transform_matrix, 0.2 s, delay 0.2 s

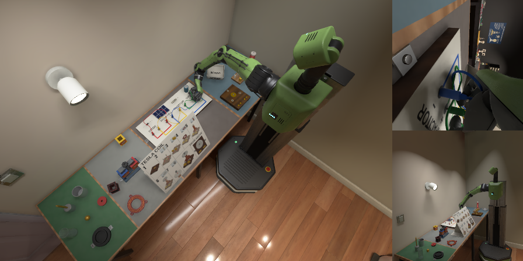R 138 -552 43, 84 -12 -53, 14 99 0, 10, tips 18 29 107, 18 65 108, 7 44 71, -10 40 66. Base. Camera 710 51 1238, -31 -30 -90, -71 71 1
matrix: -0.529 0.144 0.837 0.138 0.077 0.990 -0.121 -0.552 -0.845 0.000 -0.534 0.043; gripper: 0.010; thumb: 0.018 0.029 0.107; index: 0.018 0.065 0.108; middle: 0.007 0.044 0.071; ring: -0.010 0.040 0.066
base: 0.000 0.000 0.000

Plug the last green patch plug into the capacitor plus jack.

matrix: -0.532 0.081 0.843 0.141 0.043 0.997 -0.068 -0.551 -0.845 0.000 -0.534 0.055; gripper: 0.004; thumb: 0.018 0.034 0.105; index: 0.018 0.061 0.106; middle: 0.007 0.044 0.072; ring: -0.010 0.040 0.064
